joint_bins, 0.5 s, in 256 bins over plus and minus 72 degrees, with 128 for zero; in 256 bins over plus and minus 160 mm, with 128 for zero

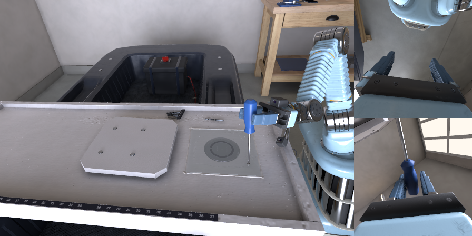R joints 14 -8 -20 116 21 -55 -27, 420 -651 936, 49 -83 26, 82 54 19, 38. L joints -69 22 -18 59 -6 115 49, 311 -32 961, 0 0 -100, 0 100 0, 94. Torso joints 240. Camera 925 -758 1298, -80 -14 -59, -13 99 -7

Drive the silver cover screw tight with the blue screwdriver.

128 128 128 128 128 128 128 96 128 128 128 128 128 128 128 255 128
